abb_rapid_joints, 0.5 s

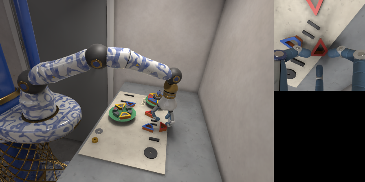R joints -2 58 24 54 -21 72 19, 661 133 59, -1 0 -100, 100 6 -1, 42, tips 0 -29 133, 25 14 133, -25 15 133. Torso joints 525. Base. Camera 624 -524 561, -15 87 -47, 97 21 8
MoveAbsJ [-2.1,58.4,23.8,54.0,-21.3,71.6,18.9], vmax, fine, tool0;
g_MoveTo 41.8;
Set_thumb [0.0,-29.0,132.6];
Set_index [25.1,14.3,132.5];
Set_middle [-24.9,14.6,133.0];
Set_torso [525.0];
Set_base [0.0,0.0,0.0];

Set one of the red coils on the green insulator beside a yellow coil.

MoveAbsJ [-2.3,59.9,23.3,54.4,-21.7,69.3,19.1], vmax, fine, tool0;
g_MoveTo 41.5;
Set_thumb [0.0,-29.1,132.6];
Set_index [25.2,14.4,132.5];
Set_middle [-25.0,14.7,132.9];
Set_base [-0.1,-0.2,0.0];
